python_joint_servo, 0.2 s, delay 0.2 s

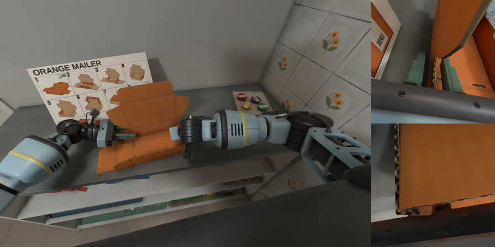R joints 87 28 -88 108 27 -78 79, 546 -76 23, 65 5 -76, -9 100 -1, 9. L joints 69 37 -57 70 -51 61 -84, 565 129 40, 5 -94 -34, -100 -7 3, 26. Torso joints 453. Base. Head -12 48. Camera 161 -16 507, 65 -14 -75, -21 -98 0
right.servo_j([1.513, 0.492, -1.530, 1.878, 0.478, -1.370, 1.382])
right.gripper.move(0.009)
left.servo_j([1.211, 0.646, -0.992, 1.229, -0.888, 1.064, -1.472])
left.gripper.move(0.026)
torso.move(0.453)
base.move(0.000, 0.000, 0.000)
head.move(-0.207, 0.843)

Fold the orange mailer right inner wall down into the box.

right.servo_j([1.502, 0.489, -1.539, 1.867, 0.444, -1.359, 1.395])
right.gripper.move(0.000)
left.servo_j([1.200, 0.755, -0.940, 1.238, -0.842, 1.150, -1.488])
